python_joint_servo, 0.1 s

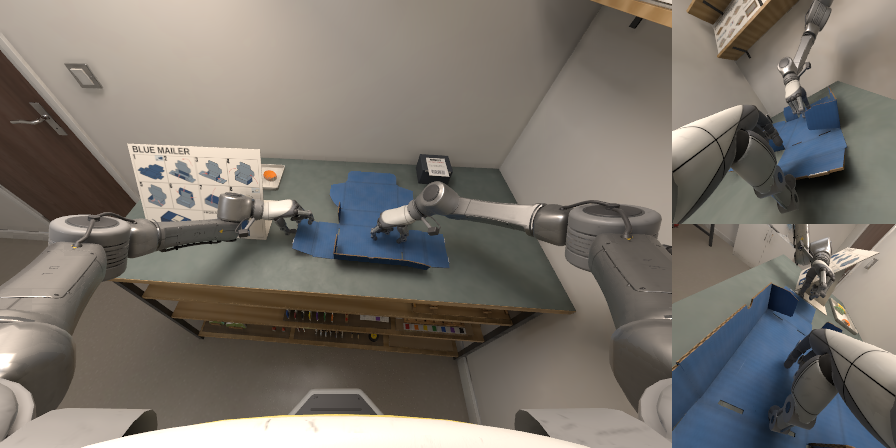R joints 55 48 -85 67 -52 38 101, 625 -173 16, 0 0 -100, 20 98 0, 42, tips 12 11 131, 16 90 132, 7 47 80, -11 44 71. L joints 53 43 -92 62 4 44 58, 651 111 48, 3 -52 -85, -21 83 -51, 31, tips 14 -17 122, 16 -81 123, 7 -47 80, -11 -43 71. Torso joints 868. Base. Head 0 50. Camera 128 2 702, 64 0 -77, 0 -100 0
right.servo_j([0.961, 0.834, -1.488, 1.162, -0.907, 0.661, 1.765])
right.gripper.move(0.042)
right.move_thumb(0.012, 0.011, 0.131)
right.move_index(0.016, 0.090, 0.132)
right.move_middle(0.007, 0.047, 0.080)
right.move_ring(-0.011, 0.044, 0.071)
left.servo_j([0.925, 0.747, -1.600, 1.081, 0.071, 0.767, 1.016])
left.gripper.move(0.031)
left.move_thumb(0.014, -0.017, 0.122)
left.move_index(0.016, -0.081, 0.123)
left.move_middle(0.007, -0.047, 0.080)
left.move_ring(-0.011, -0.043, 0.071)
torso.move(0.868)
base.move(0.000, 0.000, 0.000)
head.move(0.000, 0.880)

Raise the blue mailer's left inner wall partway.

right.servo_j([0.950, 0.810, -1.495, 1.128, -0.909, 0.665, 1.746])
right.gripper.move(0.046)
right.move_thumb(0.012, 0.010, 0.131)
right.move_index(0.016, 0.098, 0.132)
right.move_middle(0.007, 0.048, 0.080)
right.move_ring(-0.011, 0.043, 0.071)
left.servo_j([0.926, 0.743, -1.580, 1.105, 0.085, 0.765, 1.024])
left.gripper.move(0.015)
left.move_thumb(0.015, -0.025, 0.122)
left.move_index(0.017, -0.081, 0.123)
left.move_ring(-0.011, -0.043, 0.072)
torso.move(0.867)
base.move(0.000, 0.000, -0.001)
